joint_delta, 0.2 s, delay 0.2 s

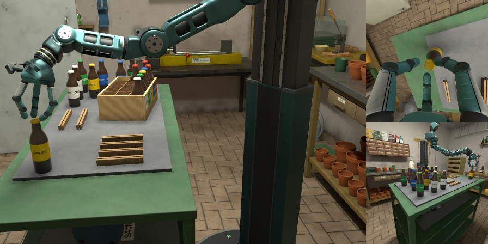R joints 27 57 45 38 -58 134, 719 -226 1057, 28 6 -96, -93 -20 -29, 36, tips 0 -27 152, 23 13 152, -23 13 153. Torso joints 761. Base. Camera 1006 855 1422, -57 -74 -36, -79 62 -1

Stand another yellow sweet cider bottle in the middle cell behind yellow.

R501496464521531469483t500510500i491495500m505497500 B500500500
